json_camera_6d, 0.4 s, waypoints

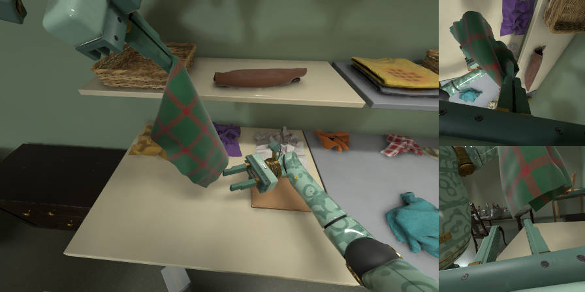R 32 94 483, -92 16 -36, -37 -66 65, 42. L -88 -138 261, 39 17 90, 7 -99 16, 2. Base. Head 6 46. Camera 1410, 0 -70 -72
{"right": {"position": [0.032, 0.094, 0.483], "rotation": [0.132, -0.733, -0.667, -0.366, -0.661, 0.655], "gripper": 0.042}, "left": {"position": [-0.088, -0.138, 0.261], "rotation": [-0.918, -0.002, 0.396, 0.070, -0.985, 0.156], "gripper": 0.002}, "base": [0.000, 0.000, 0.000], "head": [0.101, 0.800]}

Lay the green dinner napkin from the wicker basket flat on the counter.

{"right": {"position": [0.002, 0.095, 0.478], "rotation": [0.160, -0.737, -0.657, -0.401, -0.657, 0.639], "gripper": 0.042}, "left": {"position": [-0.088, -0.138, 0.261], "rotation": [-0.918, -0.002, 0.398, 0.070, -0.985, 0.156], "gripper": 0.003}, "base": [0.000, 0.000, 0.000], "head": [0.101, 0.801]}
